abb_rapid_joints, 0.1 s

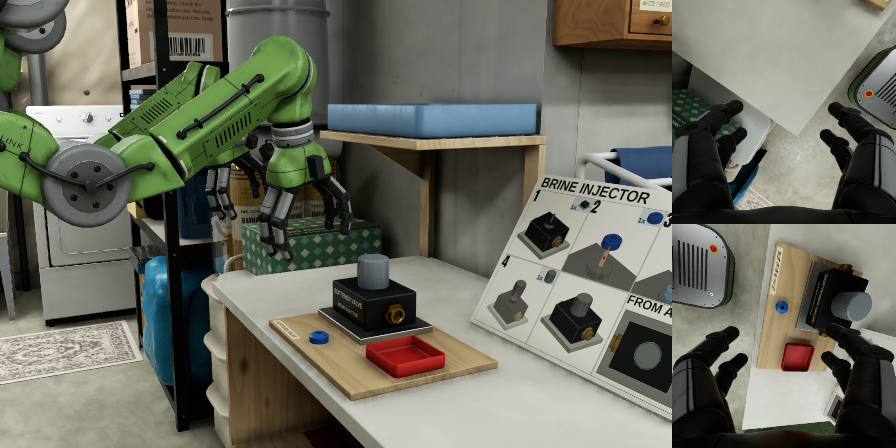R joints -10 -34 83 74 131 142 122, 458 -103 197, 19 14 -97, 94 26 22, 96, tips 18 -58 147, 18 54 147, -18 54 147, -18 -54 147. L joints 17 -33 75 82 135 135 145, 468 290 193, 32 1 -95, -82 -50 -28, 95, tips 18 57 147, 18 -54 147, -18 -54 147, -18 54 147. Torso joints 745. Base. Camera 108 -1000 403, 40 90 -19, 91 -40 -1
T_ROB_R: MoveAbsJ [-10.4,-33.8,82.6,73.7,130.6,141.9,121.6], vmax, fine, tool0;
T_ROB_R: g_MoveTo 96.2;
T_ROB_R: Set_thumb [18.4,-57.9,146.7];
T_ROB_R: Set_index [18.4,54.3,146.8];
T_ROB_R: Set_middle [-18.4,54.3,146.8];
T_ROB_R: Set_ring [-18.4,-54.3,146.8];
T_ROB_L: MoveAbsJ [16.5,-33.1,75.3,82.0,134.8,134.9,145.2], vmax, fine, tool0;
T_ROB_L: g_MoveTo 95.1;
T_ROB_L: Set_thumb [18.4,57.3,147.0];
T_ROB_L: Set_index [18.4,-53.8,146.9];
T_ROB_L: Set_middle [-18.4,-53.8,146.9];
T_ROB_L: Set_ring [-18.4,53.8,146.9];
Set_torso [745.1];
Set_base [0.0,0.0,0.0];

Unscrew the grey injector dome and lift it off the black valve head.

T_ROB_R: MoveAbsJ [-11.7,-33.3,79.2,77.7,132.1,137.6,125.0], vmax, fine, tool0;
T_ROB_R: g_MoveTo 80.5;
T_ROB_R: Set_thumb [18.4,-50.9,146.7];
T_ROB_R: Set_index [18.4,43.3,146.8];
T_ROB_R: Set_middle [-18.4,43.3,146.8];
T_ROB_R: Set_ring [-18.4,-43.3,146.8];
T_ROB_L: MoveAbsJ [11.6,-32.0,71.6,84.6,136.5,127.7,144.7], vmax, fine, tool0;
T_ROB_L: g_MoveTo 81.1;
T_ROB_L: Set_thumb [18.4,51.3,147.0];
T_ROB_L: Set_index [18.4,-42.8,146.9];
T_ROB_L: Set_middle [-18.4,-42.8,146.9];
T_ROB_L: Set_ring [-18.4,42.8,146.9];
Set_base [-0.1,0.2,0.0];
